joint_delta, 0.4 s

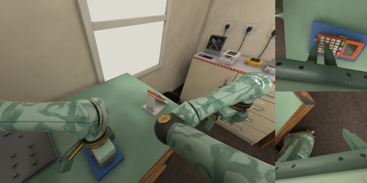R joints 73 -21 67 120 49 149 29, 402 -424 47, 0 0 -100, 2 -100 0, 110. L joints 101 25 -93 125 120 -107 74, 376 56 58, 0 0 -100, 87 49 0, 16. Torso joints 217. Base. Camera 204 -18 461, 75 -17 -63, -21 -98 0

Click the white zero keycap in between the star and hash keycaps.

R501500500500499500500500 L492500505500499493503484 B500500500
